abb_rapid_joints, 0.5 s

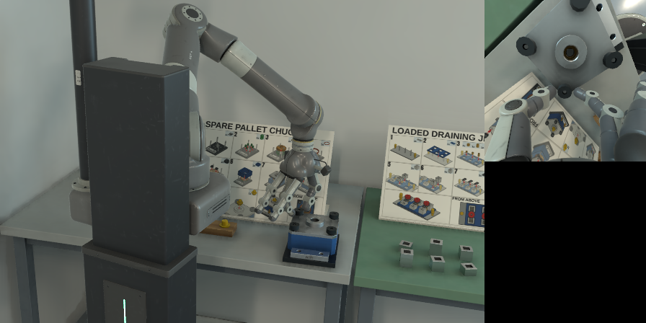R joints -34 56 -71 128 53 65 106, 438 -169 847, 0 0 -100, -90 43 0, 32, tips 0 -29 176, 30 125 157, 0 26 178, -30 124 157. Torso joints 742. Base. Camera -1125 -732 1575, 85 41 -34, 44 -90 3
MoveAbsJ [-34.4,55.8,-70.5,127.8,52.6,65.2,106.3], vmax, fine, tool0;
g_MoveTo 32.1;
Set_thumb [0.0,-29.0,176.3];
Set_index [30.3,124.9,156.8];
Set_middle [0.0,26.4,178.3];
Set_ring [-30.3,124.5,157.0];
Set_torso [741.7];
Set_base [0.0,0.0,0.0];

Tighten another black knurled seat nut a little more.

g_MoveTo 5.8;
Set_thumb [0.0,-6.9,169.7];
Set_index [30.3,119.9,160.8];
Set_middle [0.0,-2.6,167.8];
Set_ring [-30.3,118.5,162.0];
